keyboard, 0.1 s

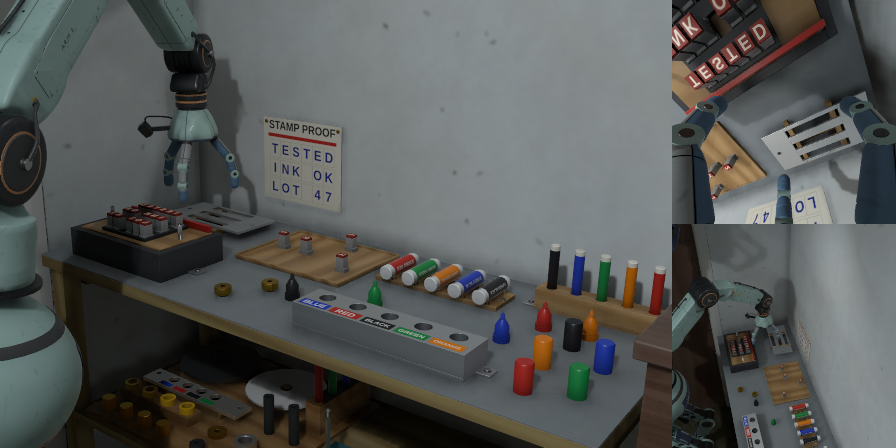R -268 409 1573, 1 100 -2, 13 1 99, 137, tips 0 -77 147, 66 38 147, -66 38 147. Base. Camera 517, 0 29 96, 100 -1 0

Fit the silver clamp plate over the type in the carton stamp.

> d11 f1 w10 i1 e10
